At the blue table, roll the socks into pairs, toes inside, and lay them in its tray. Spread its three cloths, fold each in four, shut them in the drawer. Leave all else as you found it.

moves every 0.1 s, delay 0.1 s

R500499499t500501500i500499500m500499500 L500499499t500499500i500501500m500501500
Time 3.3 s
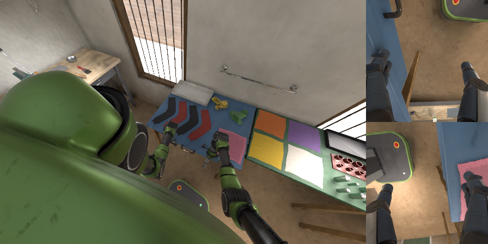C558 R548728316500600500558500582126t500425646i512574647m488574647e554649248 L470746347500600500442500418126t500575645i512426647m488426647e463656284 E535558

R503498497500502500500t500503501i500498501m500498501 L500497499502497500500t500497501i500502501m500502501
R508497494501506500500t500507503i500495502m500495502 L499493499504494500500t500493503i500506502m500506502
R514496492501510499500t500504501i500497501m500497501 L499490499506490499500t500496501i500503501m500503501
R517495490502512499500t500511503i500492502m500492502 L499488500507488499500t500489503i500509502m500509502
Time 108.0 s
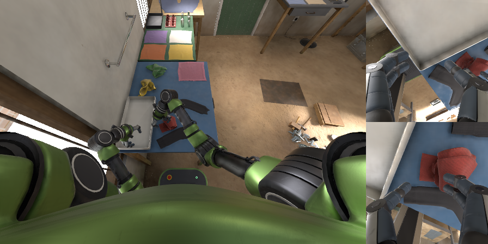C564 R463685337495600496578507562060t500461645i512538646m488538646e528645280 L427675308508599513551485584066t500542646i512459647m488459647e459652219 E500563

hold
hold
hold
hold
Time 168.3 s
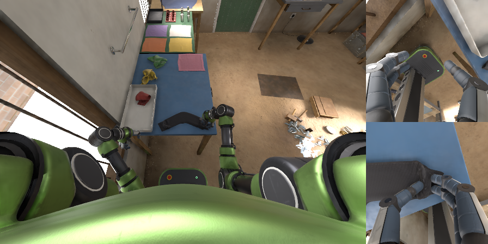C563 R541699348500600500592500461012t500485644i512515646m488514646e556655255 L422683310500600500570500571065t500542646i512459647m488459647e458652230 E500563

R496500501t500504499
R496499501i500497500
R496499501m500498500
R496500501t500502500i500498500m500497500
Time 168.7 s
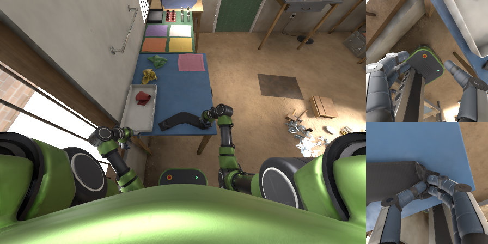C563 R538700346500600500592500461000t500490643i512508644m488507644e554655253 L420683307500600500570500571065t500542646i512459647m488459647e456653228 E500563

Ri500498500
Rt500502499i500497499
Rt500502499m500497499
R500499499
hold
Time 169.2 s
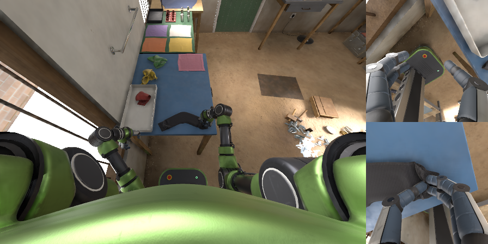C563 R539699348500600500592500461000t500491642i512507645m488506645e556655256 L422683310500600500570500571065t500542646i512459647m488459647e458652230 E500563

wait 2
R499495500499500498500
R497491500498501496500
R495487501498501494500
R495486502497500493500
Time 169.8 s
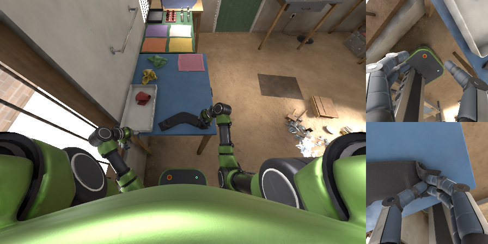C563 R537698347503600499592497460000t500491642i512507645m488506645e554655255 L420683307500600500570500571065t500542646i512459647m488459647e456653228 E500563

R494487502497500493500
R493488503497500492500
R492490502496500492500
R492491502496500492500
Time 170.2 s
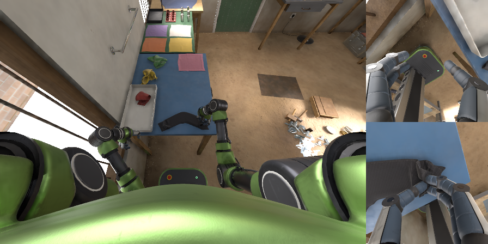C563 R535693347512599495591487461000t500491642i512507645m488506645e553654258 L420683307500600500570500571065t500542646i512459647m488459647e456653228 E500563

R492492503496500492500
R492493503497500493500
R493495503497500493500
R494497502498500494500
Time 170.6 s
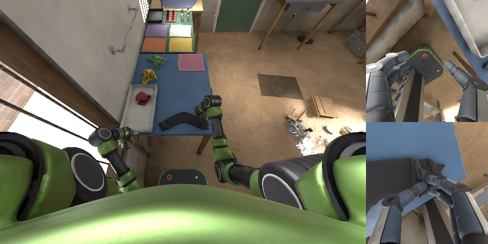C563 R532691348521597491589477461000t500491642i512507645m488506645e551653264 L420683307500600500570500571065t500542646i512459647m488459647e456653228 E500563

hold
hold
hold
hold
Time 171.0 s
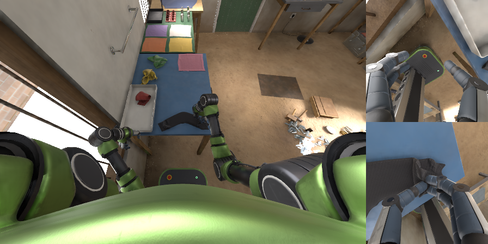C564 R532692346525596490588473462000t500491642i512507645m488506645e551654264 L421685304500600500570500572065t500542646i512459647m488459647e457654225 E500563

hold
hold
R501500499
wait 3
R498500500498500497500
R495501501497500494500
R492502503496500491500
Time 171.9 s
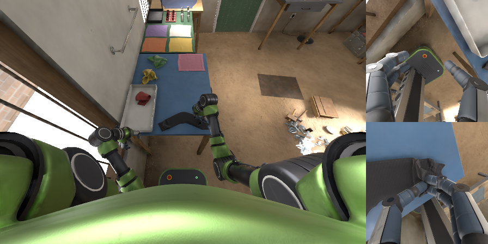C563 R531691349527596488588471462000t500491642i512507645m488506645e550653266 L421683307500600500570500571065t500542646i512459647m488459647e456653228 E500563

R491502503496500490500
R491503503496500489500
R490505503495500489500
R490506504495500488500
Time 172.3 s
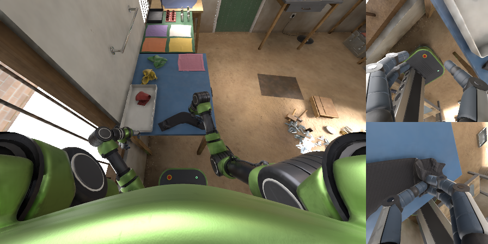C564 R529693348539591484583458464000t500491642i512507645m488506645e548653269 L421685304500600500570500572065t500542646i512459647m488459647e457654225 E500563

R491507504495500488500
R491509503495500488500
R492510502495500489500
R493511502496500490500t500502500
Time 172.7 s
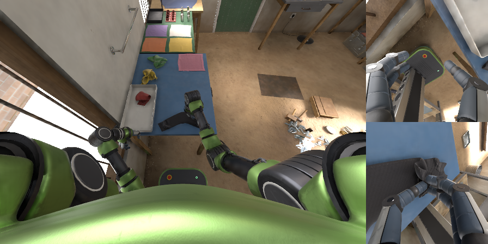C564 R526696349551583478576444467000t500492642i512507645m488506645e543650275 L421685304500600500570500572065t500542646i512459647m488459647e458654225 E500563

R494510502496500492500
R496507501498500495500
Rt500502499m500497499
Ri500497499
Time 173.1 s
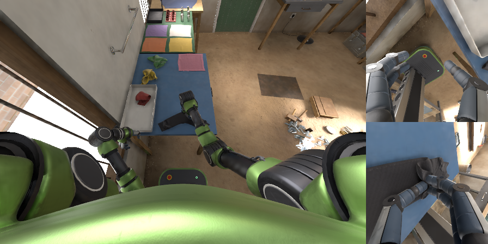C564 R524699350559577475571436470000t500492643i512507645m488506645e539648279 L421685304500600500570500572065t500542646i512459647m488459647e458654225 E500563

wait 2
R501499500501500501500t500503499
R501499500501500502500
R501499499501500503500
R501499499502500504500
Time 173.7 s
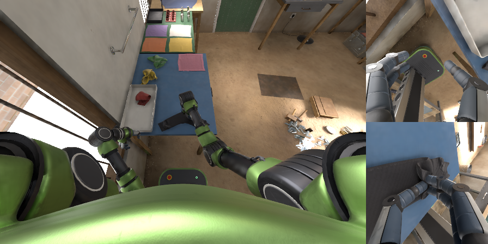C564 R524699350558577475571437469000t500492643i512506645m488506645e539648279 L421685304500600500570500572065t500542646i512459647m488459647e458654225 E500563

R501499499502500505500
R501499499502500505500
R500499499502500505500
R500499499502500505500
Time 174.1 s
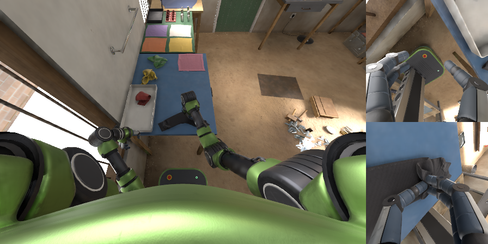C564 R524699350554581477574441468000t500492643i512506645m488506645e541649278 L421685304500600500570500572065t500542646i512459647m488459647e458654225 E500563

R500498499502500505500
R501498499502500505500
R501499499503500505500
R500499499503500506500t500502499
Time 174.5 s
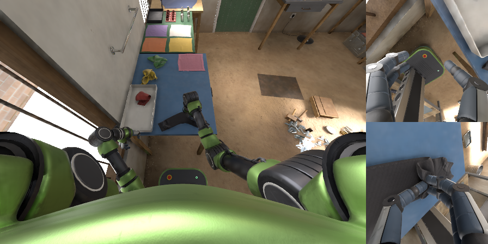C564 R524699350549585479578447467000t500492643i512506645m488506645e542650276 L421685304500600500570500572065t500542646i512459647m488459647e458654225 E500563

R500499500503500506500t500502500i500498500
R500498500503500506500t500501500m500498500
R500499500503500506500t500500501i500500501m500499500
R499499499503500506500t500497501i500503501m500503501
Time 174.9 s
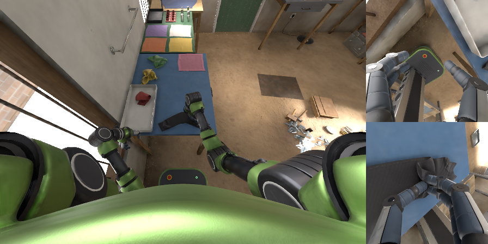C564 R523699350543588482581453465000t500492643i512506645m488506645e544651274 L421685304500600500570500572065t500542646i512459647m488459647e458654225 E500563

R499499499503500506500t500496502i500505501m500506501
R499499500503500506500t500495502i500505501m500507501
R500499500502500506500t500497501
R500499500503500507500i500503500
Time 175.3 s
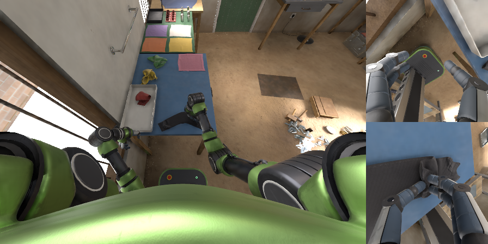C564 R523699350536592485584461464005t500488645i512510646m488510646e546652271 L421685304500600500570500572065t500542646i512459647m488459647e457654225 E500563

R499499500503500507500t500499500
R499499499503500507500t500497500i500504500m500503500
R498499500503500506500
R497500500503500506500t500496500i500504500m500504500
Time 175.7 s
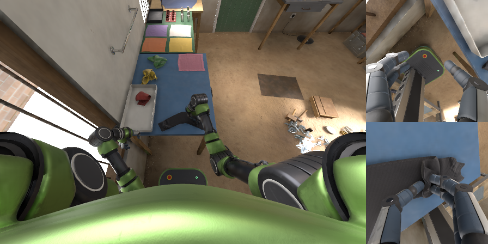C564 R522698350529595488587469463011t500486645i512513646m488513647e547653269 L421685304500600500570500572065t500542646i512459647m488459647e457654225 E500563

R497500501503500506500t500497500i500503500
R496499501503500507500t500496500i500504500m500504500
R498499501503500507500
R499499500503500506500
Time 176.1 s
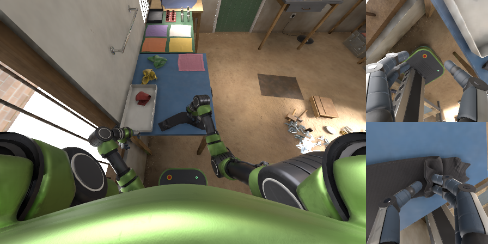C563 R520697354521597491589477461019t500482645i512517646m488517647e548652269 L421683307500600500570500571065t500542646i512459647m488459647e456653228 E500563

R501499499502500506500
R503498498502500505500
R505497497502500505500
R506497496503500505500
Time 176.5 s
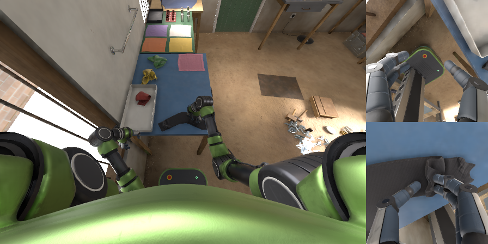C563 R520697354514599494591485461023t500480645i512519647m488519647e549653267 L421683307500600500570500571065t500542646i512459647m488459647e456653228 E500563

R508496495503500505500
R509495495502500505500
R511494495502500505500
R512494494502500505500
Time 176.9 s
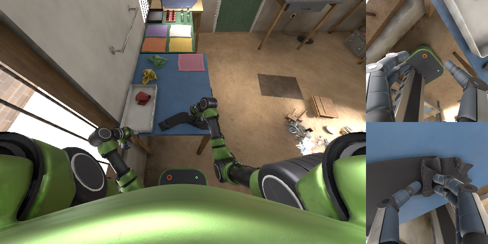C563 R522696353508600497591491460023t500480645i512519647m488519647e551653264 L421683307500600500570500571065t500542646i512459647m488459647e456653228 E500563

R512494494502500504500
R513493494502500504500
R514493493502500504500
R514493493502500504500
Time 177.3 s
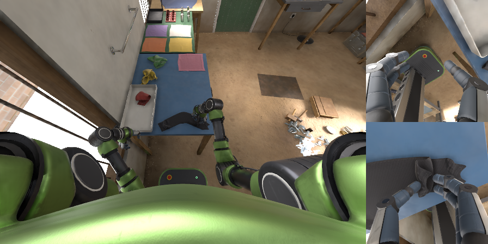C563 R526694351503600499592497460023t500480645i512519647m488519647e552654260 L420683307500600500570500571065t500542646i512459647m488459647e456653228 E500563

R514493493502500503500
R514494493501500503500
R515494493501500503500
R513494493501500503500
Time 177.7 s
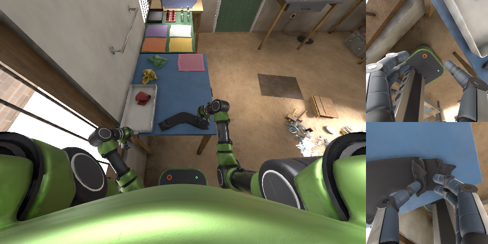C563 R531692349498600502592502460023t500480645i512519647m488519647e554655257 L420683307500600500570500571065t500542646i512459647m488459647e456653228 E500563

R509496495
R504498497
hold
hold
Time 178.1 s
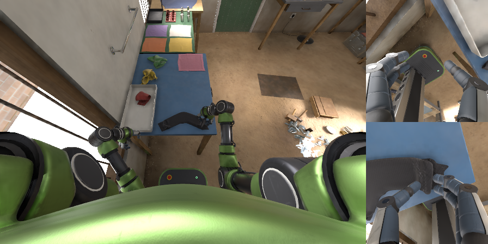C563 R535690347495600502592505460023t500480645i512519647m488519647e554655255 L420683307500600500570500571065t500542646i512459647m488459647e456653228 E500563

hold
hold
R501499499
R505500496501499502500
R510501493501499503500t500499500i500501500
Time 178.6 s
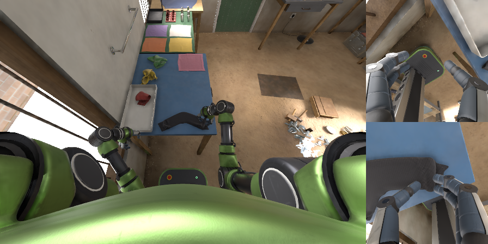C563 R535690347495600502592505460023t500480645i512519647m488519647e554655255 L420683307500600500570500571065t500542646i512459647m488459647e456653228 E500563

R513504490502499504500
R514506490502499505500m500501500
R511509492502499505500
R508510495502499504500
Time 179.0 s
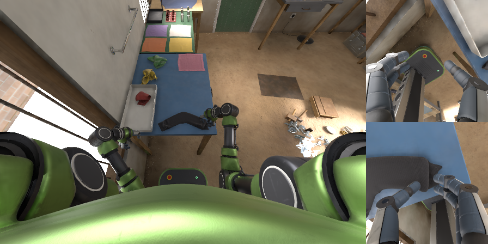C563 R539692344490599504592511462024t500479645i512520647m488520647e555655251 L420683307500600500570500571065t500542646i512459647m488459647e456653228 E500563

R504512498
R501514498
R500515499
R500514499
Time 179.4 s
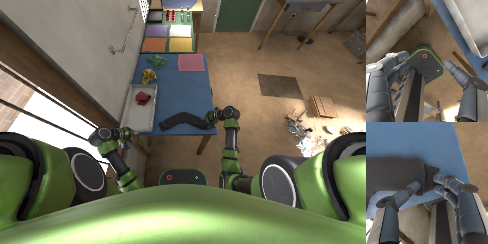C563 R540696344487599506592514463024t500479645i512520647m488520647e554655249 L420683307500600500570500571065t500542646i512459647m488459647e456653228 E500563

R500509499
R500505499
hold
hold
R499501500
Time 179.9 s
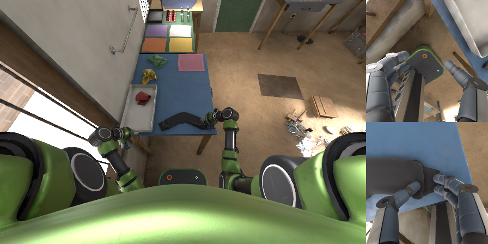C563 R542699346488599506592514462024t500479645i512520646m488520646e556655251 L422683310500600500570500571065t500542646i512459647m488459647e458652230 E500563

R498501500t500504499i500498500m500498500
R498501500500500501500t500503500i500497500
R497501500t500502500i500499500m500499500
R497501500501500502500t500504498i500497499m500497499
R497501500t500504501i500496501m500497501
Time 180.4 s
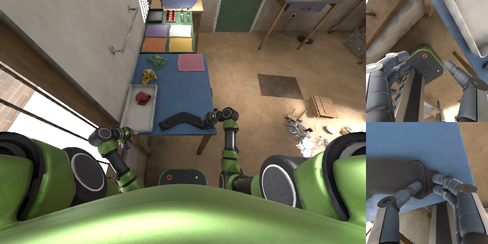C563 R542699346487599506592514462019t500481645i512518646m488518646e556655251 L422683310500600500570500571065t500542646i512459647m488459647e458652230 E500563

R498501500t500503501
R498501500500500501500t500502501i500497501m500498501
R497502500500500502500t500505500i500495500m500496501
R497502500
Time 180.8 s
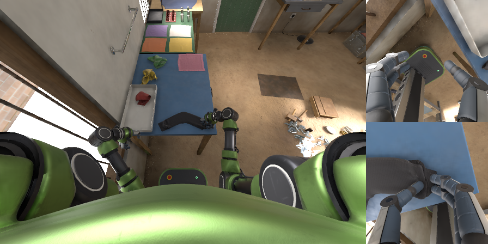C563 R541699347486599506591516462012t500485646i512514647m488515646e556655251 L422683310500600500570500571065t500542646i512459647m488459647e458652230 E500563

Rm500496501
Rt500503499m500499500
Rt500506498i500496499m500497499
Rt500505500i500495500m500496500
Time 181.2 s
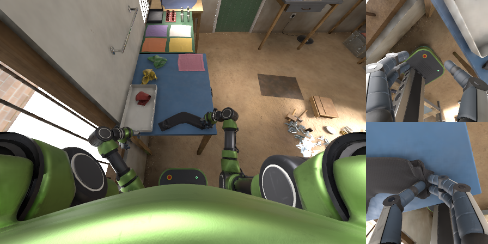C563 R540699347484599506591517462004t500489646i512510646m488510646e556655251 L422683310500600500570500571065t500542646i512459647m488459647e458652230 E500563

hold
R500501499t500499500i500496500
Ri500495500m500495500
Ri500494500m500495500
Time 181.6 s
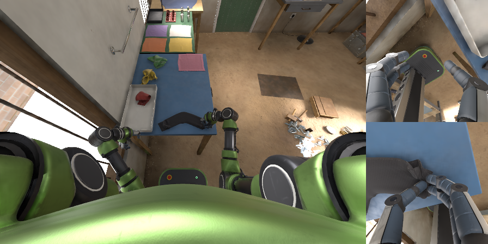C563 R540699347484599507591517462000t500490646i512507647m488507647e556655251 L422683310500600500570500571065t500542646i512459647m488459647e458652230 E500563

Ri500494500m500495500
Ri500498499m500497500
Rt500505499i500497498m500497499
Rt500509497i500494497m500495497
Rt500510496i500492497m500494497
Rm500494497
Rt500509496
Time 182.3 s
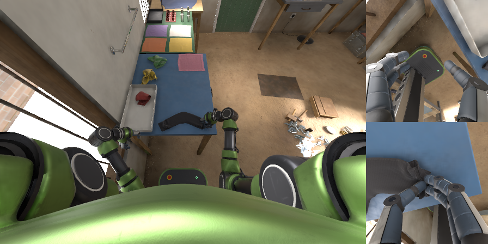C563 R538700345484599506591517463000t500490645i512503647m488502646e555655249 L420683307500600500570500571065t500542646i512459647m488459647e456653228 E500563

Ri500493496
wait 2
R499498500499500497500
R498494500498500494500
R496491501497500492500
R496489501496500491500
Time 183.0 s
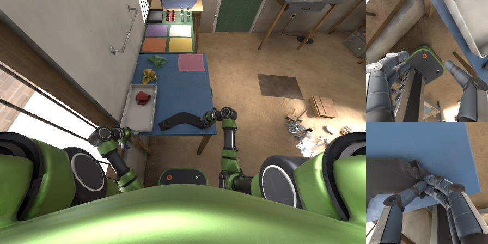C563 R538699345488599505592513462000t500491645i512504647m488502646e554655250 L420683307500600500570500571065t500542646i512459647m488459647e456653228 E500563

R496489501496500491500
R497489501497500492500
R497493500498500494500
hold
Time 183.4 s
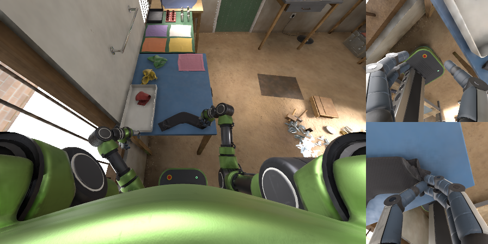C563 R537695345498600501593502462000t500491645i512504647m488500645e554655253 L420683307500600500570500571065t500542646i512459647m488459647e456653228 E500563

hold
hold
R499497500499500498500
R497494500498500496500
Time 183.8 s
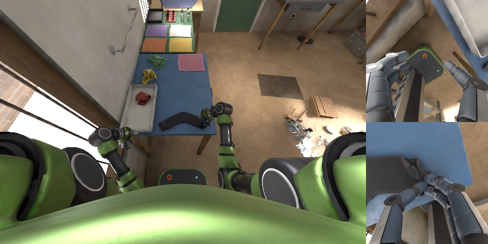C563 R536695345500600500593500462000t500492645i512504647m488500645e554655254 L420683307500600500570500571065t500542646i512459647m488459647e456653228 E500563

R495492501497500493500
R494492502497500492500
R493493502496500491500
R492493502496500490500
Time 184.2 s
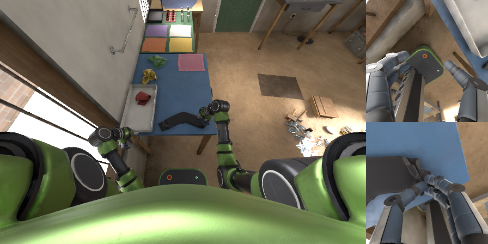C563 R535692346509600497592491462000t500492645i512504647m488500645e553655257 L420683307500600500570500571065t500542646i512459647m488459647e456653228 E500563

R491493503496500489500
R491494503496500489500
R490495504495500489500
R489496504495500489500
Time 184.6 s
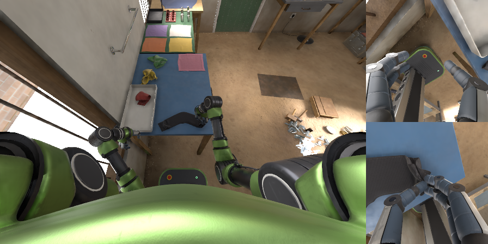C563 R532690347521597492590477463000t500492645i512504647m488500645e551654262 L420683307500600500570500571065t500542646i512459647m488459647e456653228 E500563

R489498504495500488500
R489499504495500488500
R488502504495500488500
R488503504495500488500
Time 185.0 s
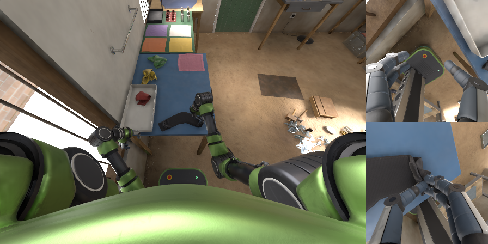C564 R529691346535593486586462465000t500492645i512504647m488500645e549653267 L421685304500600500570500572065t500542646i512459647m488459647e457654225 E500563

R488504504496500488500
R488505504496500489500
R488507504496500490500
R489508504496500490500
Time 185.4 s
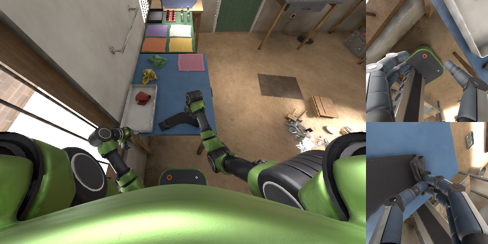C564 R525693348548586481579448468000t500492644i512504647m488500645e544651273 L421685304500600500570500572065t500542646i512459647m488459647e458654225 E500563

R490509503496500490500
R491510503496500491500
R492511503497500492500
R494510502497500493500
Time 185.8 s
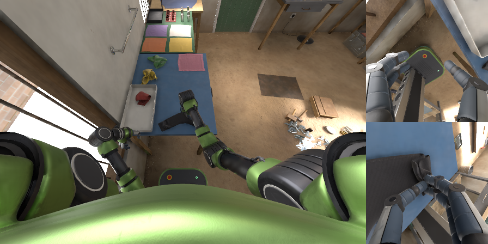C564 R522696349558578476572438471000t500492644i512504647m488500645e539648278 L421685304500600500570500572065t500542646i512459647m488459647e458654225 E500563

R496507501
hold
hold
hold
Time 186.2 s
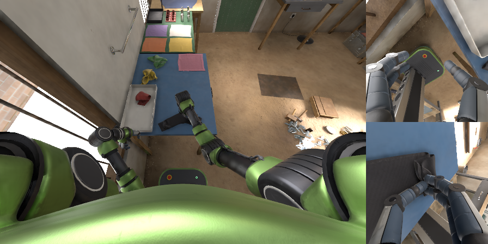C564 R521699349562574475569433472000t500492644i512504647m488500645e537647281 L421685304500600500570500572065t500542646i512459647m488459647e458654225 E500563

R501499499501500503500
R501499499503500506500
R501499499504500509500
R501499499505500511500
R500499500505500513500t500505498i500495497m500500499
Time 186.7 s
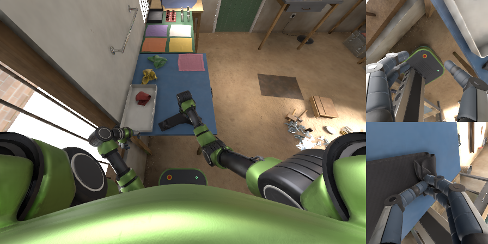C564 R521698349557579477573438470000t500492644i512504647m488500645e538648279 L421685304500600500570500572065t500542646i512459647m488459647e458654225 E500563

R500499500506500514500t500500499i500502499m500506501
R499499500506500514500t500497501i500506500m500510501
R498499500506500515500t500495501i500507500
R498499500506500515500t500495502i500507500m500507501
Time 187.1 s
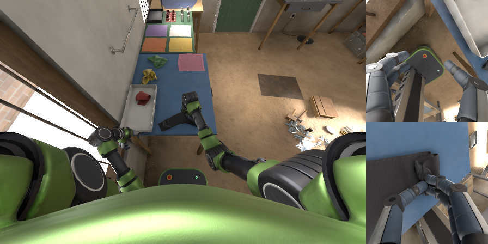C564 R520699350544588482582453467000t500492644i512506646m488505646e542650274 L421685304500600500570500572065t500542646i512459647m488459647e458654225 E500563

R497499501507500515500t500495501i500507500m500505501
R495499502507500516500t500492500i500512499m500509500
R493498502507500516500t500496500i500506500m500505500
R495496502507500516500t500494500i500505500m500507500
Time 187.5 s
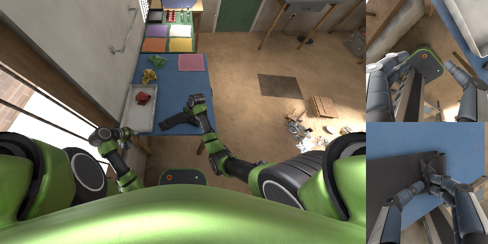C564 R518698351527596489589471464012t500485646i512516646m488513647e546653269 L421685304500600500570500572065t500542646i512459647m488459647e457654225 E500563

R498495500506500515500t500496500m500505500
R501491499506500515500t500496500
R502488498506500514500t500497500i500502500m500503500
R502485498506500513500
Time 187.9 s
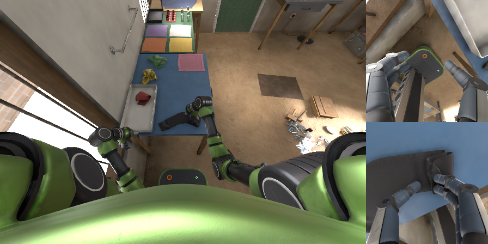C564 R516697351508600497592491462024t500479646i512521646m488520646e550654264 L421685304500600500570500572065t500542646i512459647m488459647e457654225 E500563

R503484498505500512500t500498500m500502500
R503484498505500511500
R503485498504500510500
R502489499503500507500
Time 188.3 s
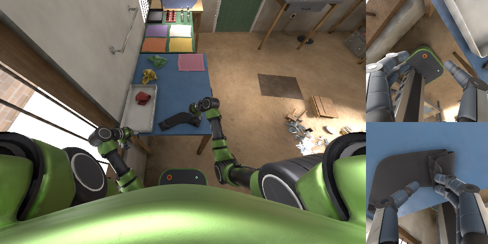C563 R516690354493600503592508462028t500477646i512522646m488522646e551654262 L420683307500600500570500571065t500542646i512459647m488459647e456653228 E500563

hold
hold
hold
R506500498501499501500
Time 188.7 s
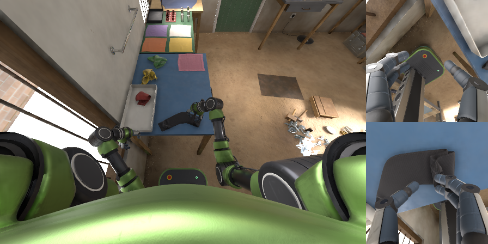C563 R516688354487599506592514462029t500476646i512522646m488522646e552654261 L420683307500600500570500571065t500542646i512459647m488459647e456653228 E500563

R511500496501499503500
R516501495502499505500
R518501495502499506500
R519502495503499506500
